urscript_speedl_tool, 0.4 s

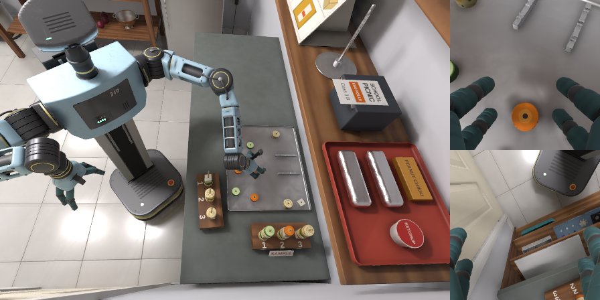R -398 754 262, 0 100 0, 41 0 91, 112, tips 19 -66 131, 19 66 131, -19 66 131, -19 -66 131. L 227 966 463, 56 77 31, 48 0 -88, 60, tips 19 38 131, 19 -38 131, -19 -38 131, -19 38 131. Base. Camera 1027, 7 87 48, 100 -8 0

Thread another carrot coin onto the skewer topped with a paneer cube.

speedl(in_tool([0.000, 0.000, 0.000, 0.00, 0.00, 0.00]), a=5) # right
rq_move(0) # right
set_thumb([0.000, 0.000, 0.000]) # right
set_index([0.000, 0.000, 0.000]) # right
set_middle([0.000, 0.000, 0.000]) # right
set_ring([0.000, 0.000, 0.000]) # right
speedl(in_tool([-0.001, 0.001, -0.002, 0.00, 0.00, 0.00]), a=5) # left
rq_move(117) # left
set_thumb([0.000, 0.000, 0.000]) # left
set_index([0.000, 0.000, 0.000]) # left
set_middle([0.000, 0.000, 0.000]) # left
set_ring([0.000, 0.000, 0.000]) # left
set_base([0.000, 0.000, 0.000])
